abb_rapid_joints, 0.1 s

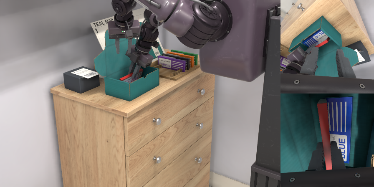R joints 98 32 -122 89 -45 -8 55, 606 -141 1022, 37 11 -92, -93 -1 -37, 12. L joints 129 30 -123 115 -46 10 132, 500 34 1199, 30 -29 -91, 70 71 0, 32. Torso joints 888. Base. Camera -451 1144 1647, 57 -72 -40, -79 -61 -2
T_ROB_R: MoveAbsJ [98.2,31.8,-121.8,88.7,-45.4,-7.5,55.0], vmax, fine, tool0;
T_ROB_R: g_MoveTo 12.0;
T_ROB_L: MoveAbsJ [129.2,30.1,-122.5,114.6,-46.0,9.7,132.1], vmax, fine, tool0;
T_ROB_L: g_MoveTo 32.0;
Set_torso [887.7];
Set_base [0.0,0.0,0.0];

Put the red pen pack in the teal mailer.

T_ROB_R: MoveAbsJ [97.7,31.8,-121.9,88.5,-44.9,-7.9,54.8], vmax, fine, tool0;
T_ROB_R: g_MoveTo 9.2;
Set_base [0.0,0.2,0.0];
